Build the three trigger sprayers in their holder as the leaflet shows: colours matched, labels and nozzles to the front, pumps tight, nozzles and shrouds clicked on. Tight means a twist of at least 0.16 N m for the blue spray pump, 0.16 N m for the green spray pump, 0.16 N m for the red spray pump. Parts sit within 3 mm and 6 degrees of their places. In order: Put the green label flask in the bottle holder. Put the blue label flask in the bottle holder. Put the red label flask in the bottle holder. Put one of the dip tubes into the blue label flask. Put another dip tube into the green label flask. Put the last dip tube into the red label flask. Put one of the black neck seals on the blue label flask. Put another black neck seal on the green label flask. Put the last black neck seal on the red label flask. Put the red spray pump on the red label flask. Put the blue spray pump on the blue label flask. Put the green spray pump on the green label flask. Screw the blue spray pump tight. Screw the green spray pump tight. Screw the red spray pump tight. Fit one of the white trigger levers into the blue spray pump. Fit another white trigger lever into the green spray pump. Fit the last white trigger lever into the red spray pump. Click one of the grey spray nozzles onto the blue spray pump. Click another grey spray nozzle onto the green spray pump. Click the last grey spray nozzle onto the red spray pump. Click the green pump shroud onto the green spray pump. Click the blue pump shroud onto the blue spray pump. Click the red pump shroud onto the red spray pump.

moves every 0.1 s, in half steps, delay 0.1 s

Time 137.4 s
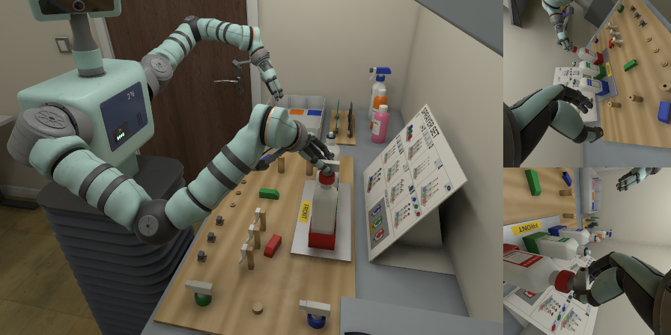C532 R541599412568572485523499597020t513522605i520554606m505554605e450606375 L518594520532594512464500593036t512485604i520437605m506437605e444549587

Rt500496500i500508499m500507500
Ri500504499
hold
hold
hold
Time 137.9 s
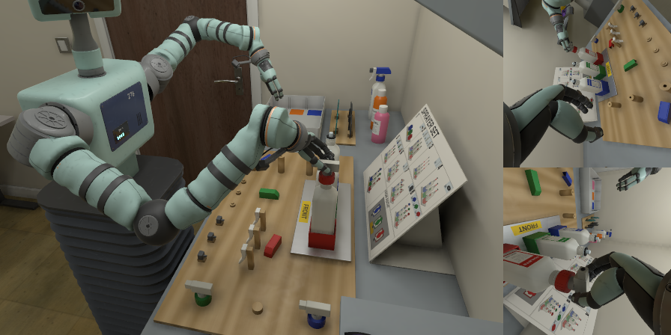C532 R541599412568571485523499597031t513517605i520561605m505561605e450606375 L518594520532594512464500593036t512485604i520437605m506437605e444549587

R492492500
R482484501
R465474498
R448470489
R436482470
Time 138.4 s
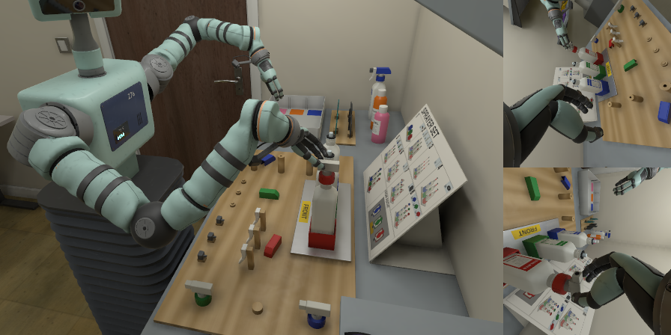C532 R535595412568571485523499597031t513517605i520561605m505561605e449606373 L518594520532594512464500593036t512485604i520437605m506437605e444549587

R433502447
R447532427500500500500e443536458
R463556411e436544467
R474568406499502501500e436544473
R483574406e440540480
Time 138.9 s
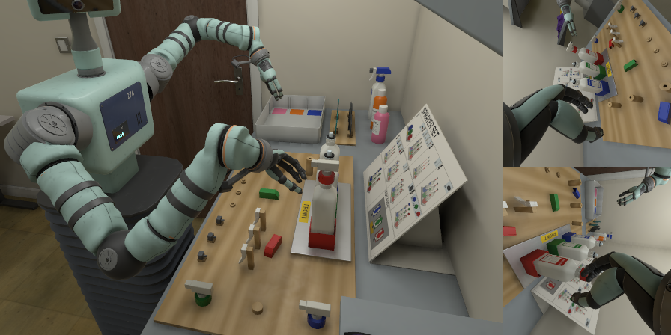C532 R522603394569571485523498597031t513517605i520561605m505561605e435613362 L517594520532594512464500593036t512485604i520437605m506437605e444549587

R488578409e447534487
R492580411e455530493
R495582414e465526498
R498584416497502500500e474520502
R500578425e483514505
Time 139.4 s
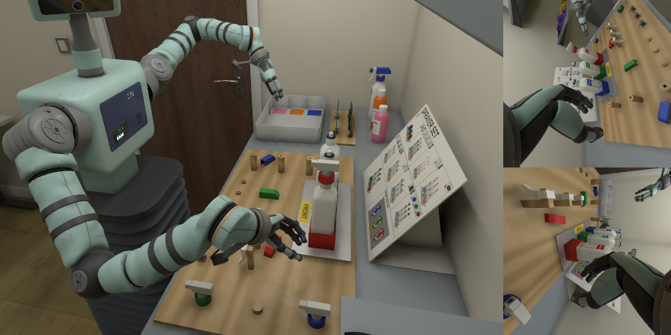C532 R520628367569571484524499597031t513517605i520561605m505561605e420623359 L517594520532594512464500593036t512485604i520437605m506437605e444549587

R500572439
R498554458
R499532473
R499514487
R499502499499500499500
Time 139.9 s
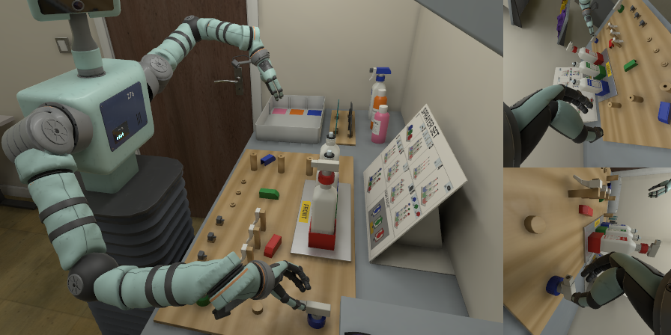C532 R520642356568571483524500597031t513517605i520561605m505561605e419625359 L518594520532594512464500593036t512485604i520437605m506437605e444549587

hold
hold
hold
hold
hold
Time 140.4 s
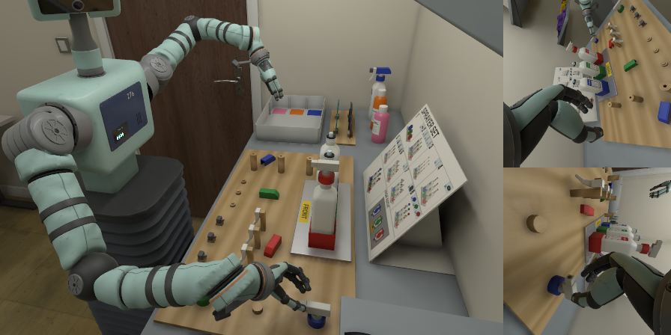C532 R520642356569570483524500597031t513517605i520561605m505561605e419625360 L517594520532594512464500593036t512485604i520437605m506437605e444549587

R499496501
hold
R499496501
hold
hold
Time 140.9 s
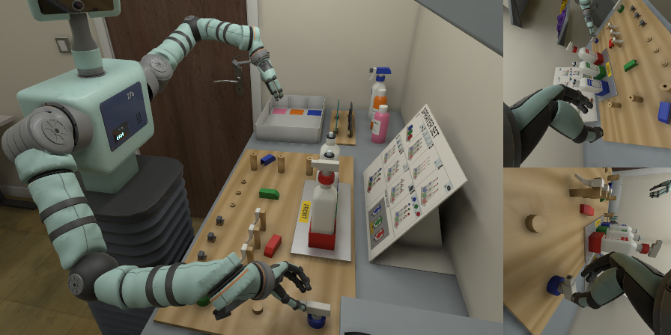C532 R520642357569570483524500597031t513517605i520561605m505561605e419625360 L517594520532594512464500593036t512485604i520437605m506436605e444549587

R501500499
R504504499
R509508497
R513512499
R517516498
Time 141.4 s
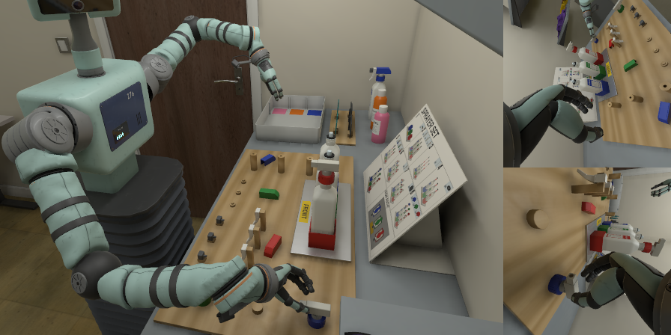C532 R522643356569570483524500597031t513517605i520561605m505561605e420625360 L517594520532594512464500593036t512485604i520437605m506436605e444549587

R517516495
R516514496
R511512497
R509506497
R503502497
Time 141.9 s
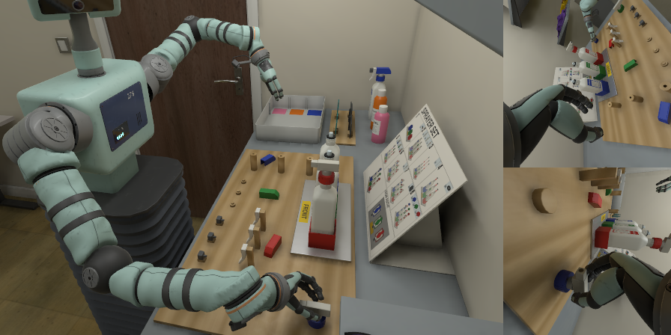C532 R527648355569570483524500597031t513517605i520561605m505561605e425623362 L518594520532594512464500593036t512485604i520437605m506437605e444549587

R500500500
hold
hold
hold
Rt500507500i500496500m500495500
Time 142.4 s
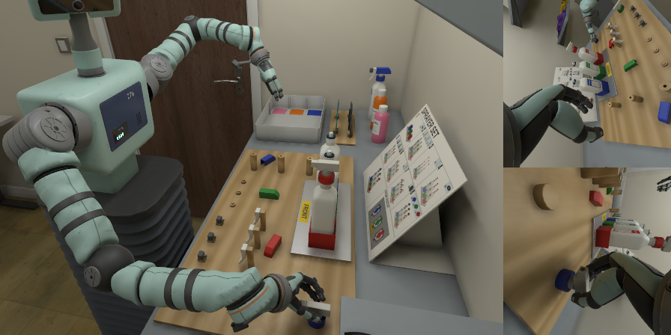C532 R528649355569570483524500597031t513517605i520561605m505561605e426623363 L517594520532594512464500593036t512485604i520437605m506436605e444549587

hold
Rt500506500i500496500
Rt500505500i500496500m500495500
Rt500505500i500496500m500495500
Rt500505500i500496500m500495500
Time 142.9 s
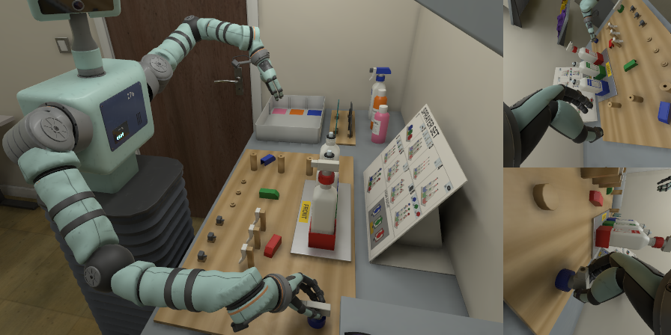C532 R528649355569570483524500597017t513525605i520556605m505554605e426623363 L518594520532594512464500593036t512485604i520437605m506437605e444549587

Ri500496500m500495500
Rt500500499i500496500m500500499
Rt500503499i500500499m500499499
Rt500509497i500499499m500497498
Rt501514496i499497499m500494498
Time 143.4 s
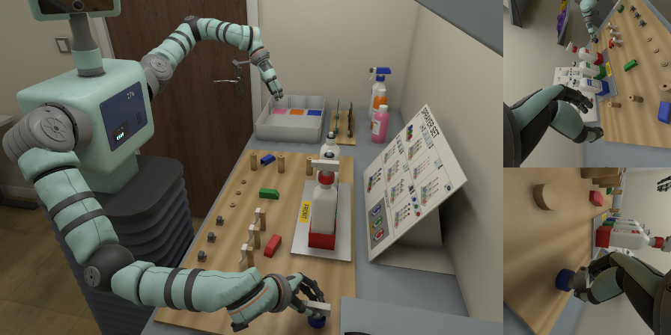C532 R528649355569570483524500597014t513526605i520552605m505552605e426623363 L518594520532594512464500593036t512485604i520437605m506437605e444549587

Rt501516495i499494498m499492497
R499494499
R499488499t501513496
R497478503
R496466510
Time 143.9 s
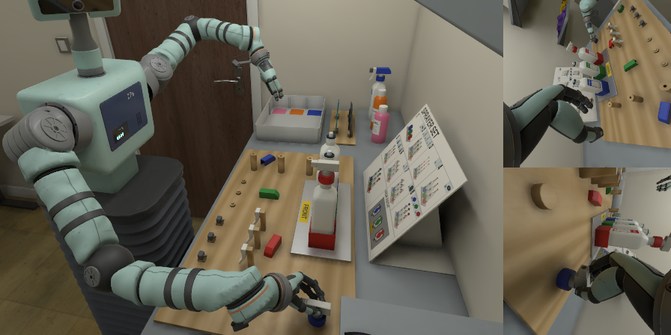C532 R528647355569570483524500597012t513528604i520553605m505552605e426623362 L518594520532594512464500593036t512485604i520437605m506437605e444549587

R492452524
R488442545
R486434566
R484430584e500506508
R481430596e507504513
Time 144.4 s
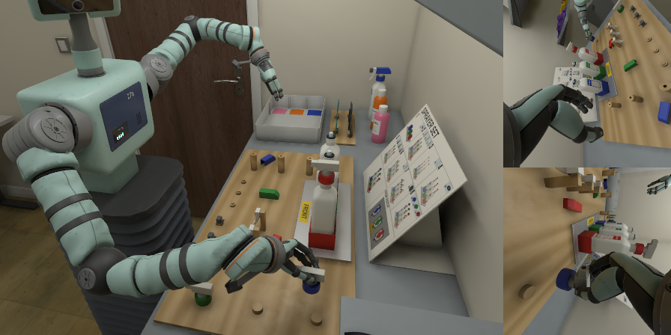C532 R525631370569570482525500597012t513528604i520553605m505552605e424624362 L517594520532594512464500593036t512485604i520437605m506437605e444549587

R482430600e514500512
R486434602e525494515
R492440604501498501500e535492522
R499448609e543488531
R504454612e549486539
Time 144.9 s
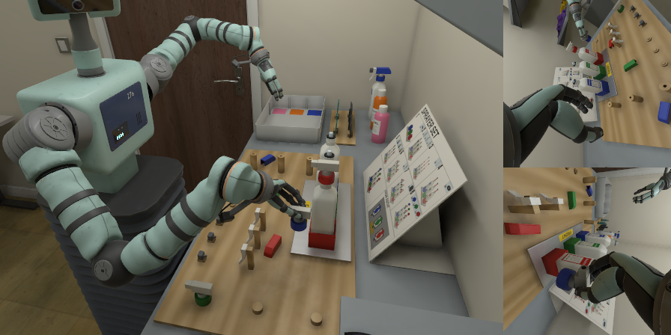C532 R522616395568571482524501597012t513528604i520553605m505552605e429623365 L517594520532594512464500593036t512485604i520437605m506437605e444549587

R510456612e553484549
R517460611e557480557
R526462608e558472564
R531460608e556466568
R537456606e559446554
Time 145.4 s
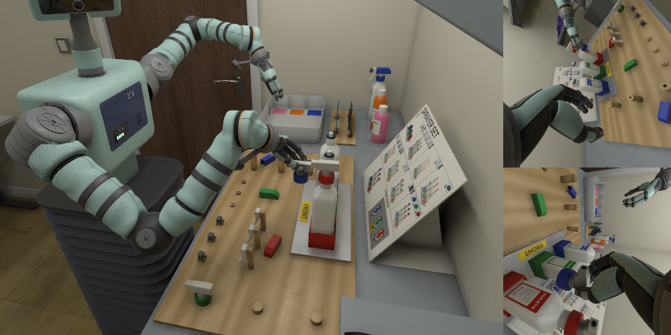C532 R528605427568571483524501597011t513528604i520553605m505552605e444617379 L518594520532594512464500593036t512485604i520437605m506436605e444549587

R544454599e560424537
R551452592e559402530
R559452588501498499500e554392537
R562460579e544394546
R562472571e531410562
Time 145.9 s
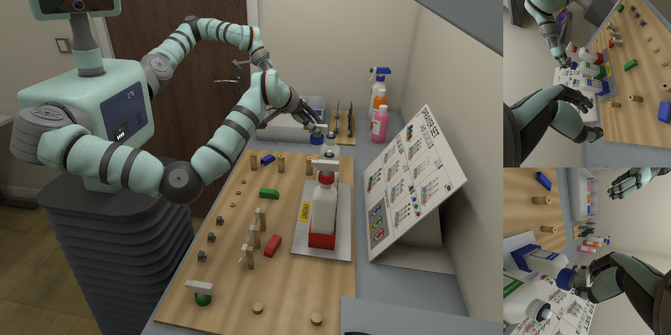C532 R543594454568571483524501597011t513528604i520552605m505552605e460594392 L518594520532594512464500593036t512485604i520437605m506437605e444549587

R552486552e518440566
R535498533
R518502516t500514496
hold
hold
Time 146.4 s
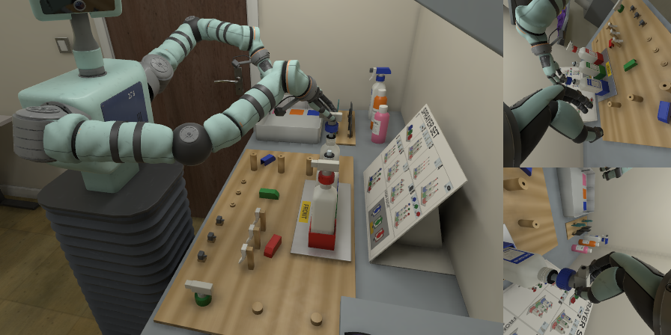C532 R554593465568571483523501597011t513528605i520552605m505552605e465580406 L518594520532594512464500593036t512485604i520437605m506437605e444549587

hold
hold
hold
R496498498499500499500
R496500496497498500500
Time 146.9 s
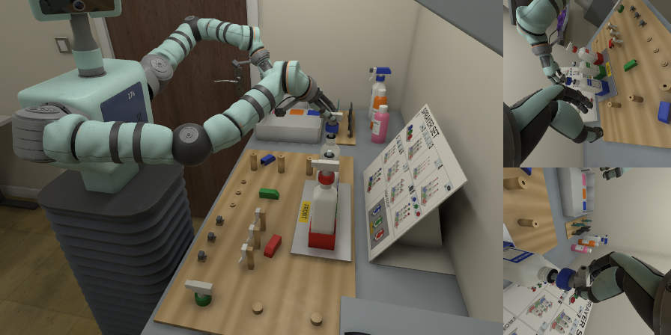C532 R554593465569571483523500597011t513528605i520552605m505552605e465580406 L518594520532594512464500593036t512485604i520437605m506437605e444549587

R496504493497496500500
R496508493497496500500
R496510496499498501500
R496510498
R496508498
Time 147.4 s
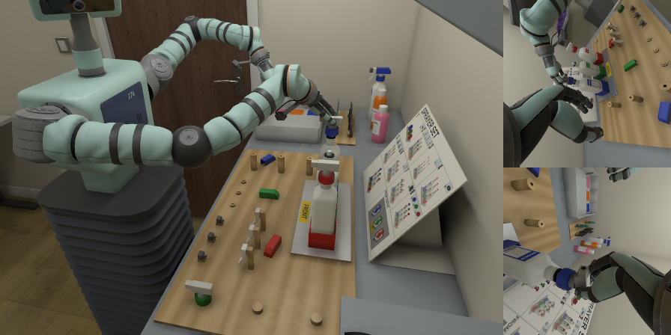C532 R554596464569571483521503598011t513528605i520552605m505552605e465581405 L518594520532594512464500593036t512485604i520437605m506437605e444549587

R496504498
R497502497
R497502497
R496502498
R496502498
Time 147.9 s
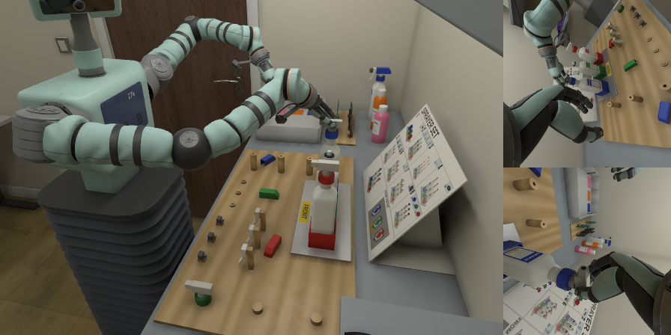C532 R554598464569571483521503598011t513528605i520552605m505552605e465582405 L518594520532594512464500593036t512485604i520437605m506437605e444549587

R496504498
R496504498
R496502498
hold
R497498497
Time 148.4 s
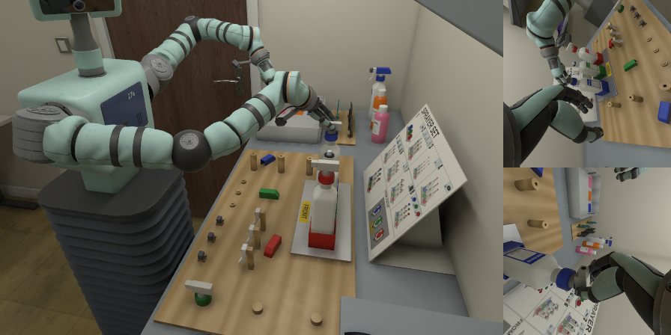C532 R554599464568571483521503598011t513528605i520552605m505552605e465583405 L518594520532594512464500593036t512485604i520437605m506437605e444549587

hold
hold
hold
hold
hold
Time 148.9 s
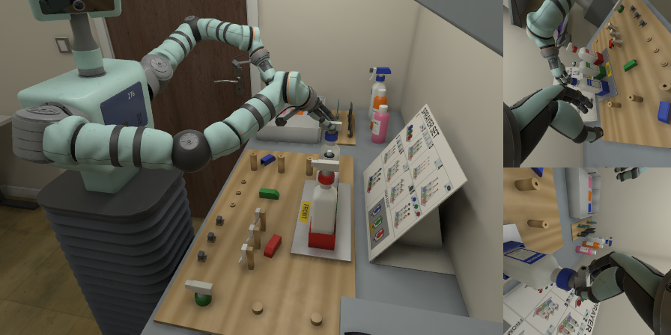C532 R554599464569571483521503598011t513528605i520552605m505552605e465583405 L518594520532594512464500593036t512485604i520437605m506437605e444549587

hold
R494498497
hold
hold
R497498497
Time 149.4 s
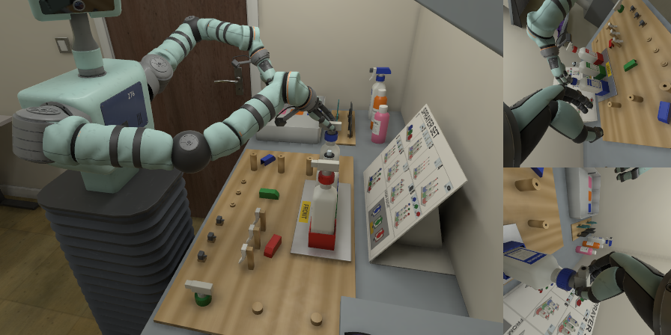C532 R554599464569571483521503598011t513528605i520552605m505552605e464583405 L517594520532594512464500593036t512485604i520437605m506437605e444549587

hold
Rt500511496i499496499m500495498
Rt500504499i500498500m500498500
Rt500499500i500501500m500501500
Rt500499500i500501500m500501500
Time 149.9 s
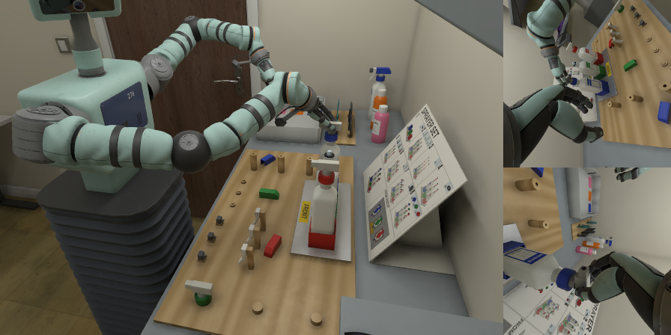C532 R554599464569571483521503598013t512527605i520553605m505552606e465583405 L517594520532594512464500593036t512485604i520437605m506437605e444549587

Rt500498500i500502500m500502500
Rt500498500i500503500m500502500
Rt500493500i500507500m500506500
Rt500492499i501511500m500507499
Ri501510501m500505500
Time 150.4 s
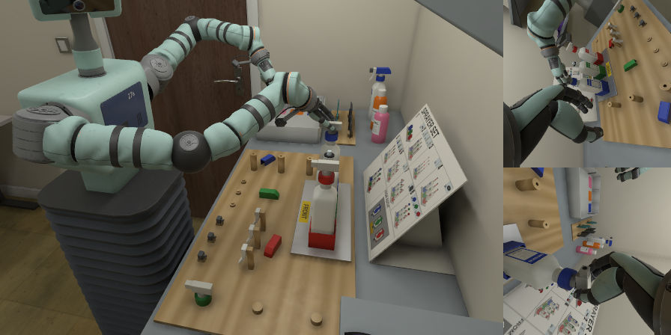C532 R554599464568571483521503598023t512523605i519558605m505557605e464583405 L518594520532594512464500593036t512485604i520437605m506437605e444549587

Ri500504501
R496494498i500498500
R490490501i500495500
R480484502
R460478499
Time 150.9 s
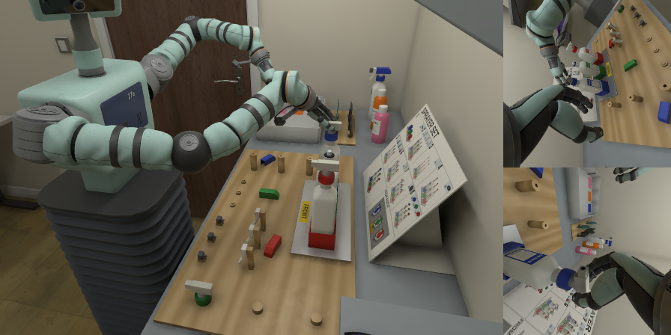C532 R552598464569571483521503598031t512518604i520561606m505561605e464584404 L518594520532594512464500593036t512485604i520437605m506437605e444549587

R439474497
R420486482e489522439
R406500462500502500500e482530420
R402516444
R406530430501500501500
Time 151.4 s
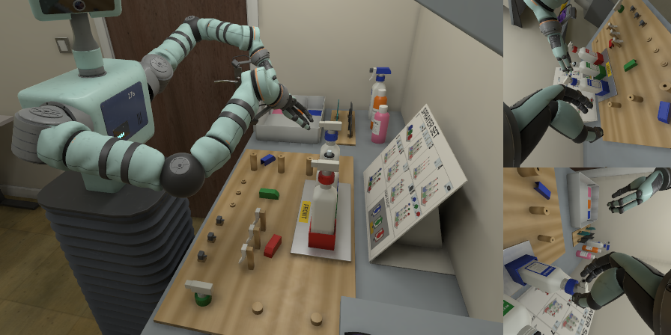C532 R533596459569570483522502598031t512518604i520561606m505561605e462589390 L517594520532594512464500593036t512485604i520437605m506437605e444549587

R412536419
R416540414500502503500
R419542414
R420542413
R423544410e407536420
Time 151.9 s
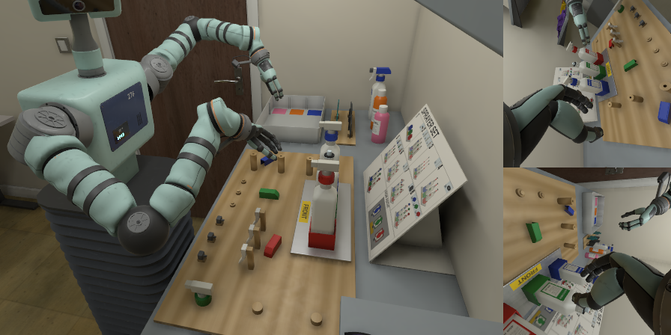C532 R510607437569570483522501597031t512518604i520561606m505561605e447602365 L518594520532594512464500593036t512485604i520437605m506437605e444549587

R425544409
R426546410
R427548409501502501500
R429546408
R429546408e363486446
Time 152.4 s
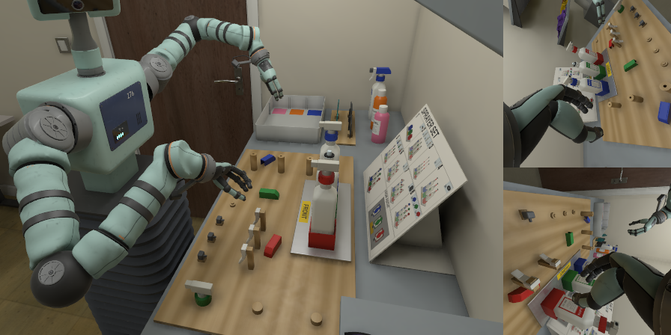C532 R490620413569571483523501597031t512518604i520561606m505561605e417608344 L517594520532594512464500593036t512485604i520437605m506437605e444549587

R429548408
R430548406
R430548406
R433548409500502500500
R438544415e420408491
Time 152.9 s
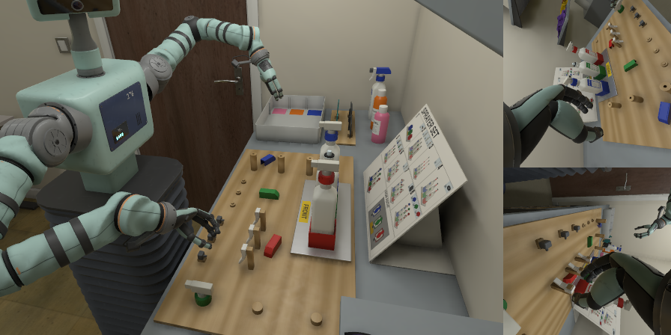C532 R470633388569571483523500597031t512518604i520561606m505561605e379596333 L517594520532594512464500593036t512485604i520437605m506437605e444549587

R445538425
R460528444
R477516464500502500500e500444494
R489506480
hold
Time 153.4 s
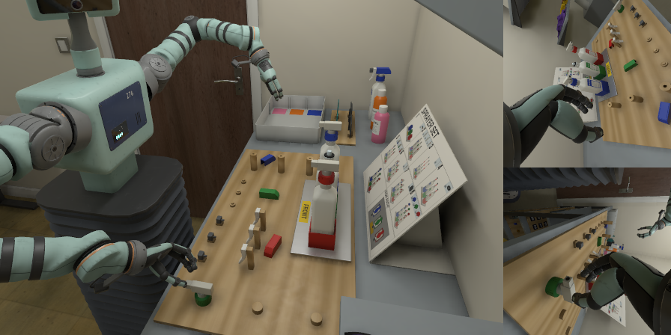C532 R460642372568571483525500597031t512518604i520561606m505561605e368573331 L517594520532594512464500593036t512485604i520437605m506437605e444549587

hold
hold
hold
hold
R501500501
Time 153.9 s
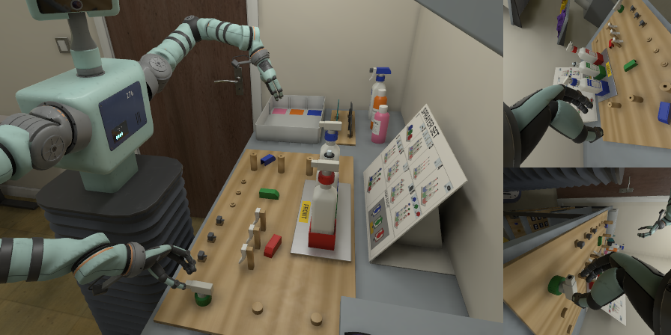C532 R459642372568571483525500597031t512518604i520561606m505561605e368572331 L517594520532594512464500593036t512485604i520437605m506437605e444549587

R506502500
R509506497
R513512496
R518516496
R520516495
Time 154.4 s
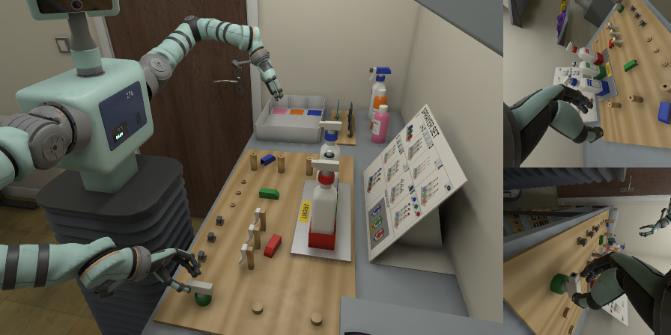C532 R462645371568571483524500597031t512518604i520561606m505561605e369577331 L517594520532594512464500593036t512485604i520437605m506437605e444549587

R516514496
R513512496
R509508497
R503504500
R500500500
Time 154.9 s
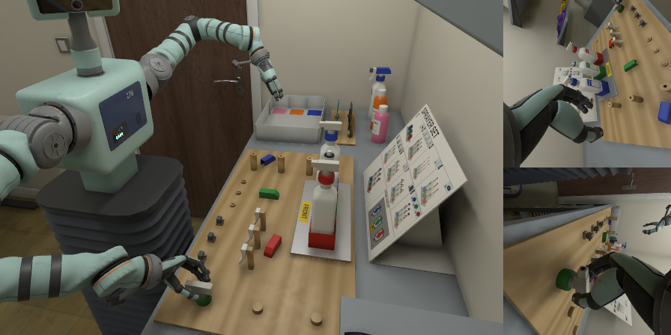C532 R467649370568571483524500597031t512518604i520561606m505561605e371585331 L518594520532594512464500593036t512485604i520437605m506437605e444549587

hold
hold
hold
hold
R499496501
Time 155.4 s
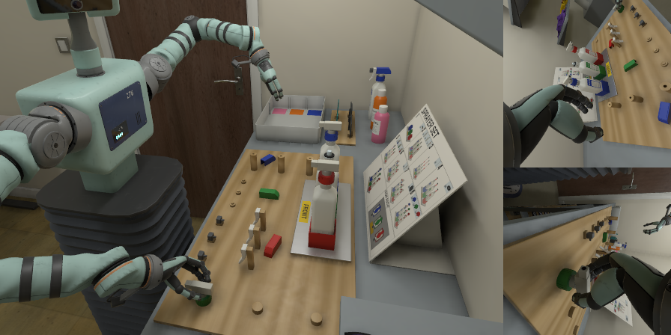C532 R467649370568571483524500597031t512518604i520561606m505561605e371586331 L517594520532594512464500593036t512485604i520437605m506437605e444549587

hold
hold
R499496501t500502501i500496500m501497500
Rt500504501i500494500m501495500
Ri500494500m500495500
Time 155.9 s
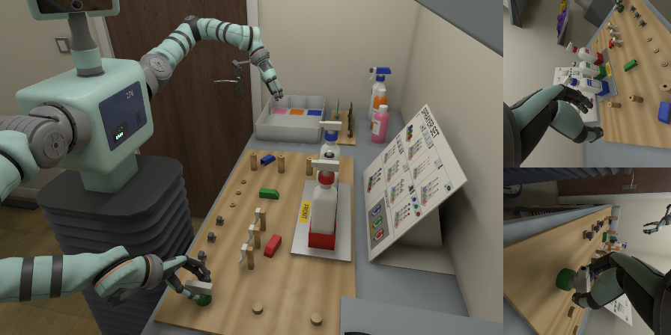C532 R467649370568571483524500597028t512518604i520559606m505559605e371586331 L517594520532594512464500593036t512485604i520437605m506437605e444549587

Rt500506500i500494500m500495500
Rt500506500i500494500m500494500
Rt500506500i500494500m500495500
Rt500506500i500493500m500494500
Rt500501499i500499499m500494499
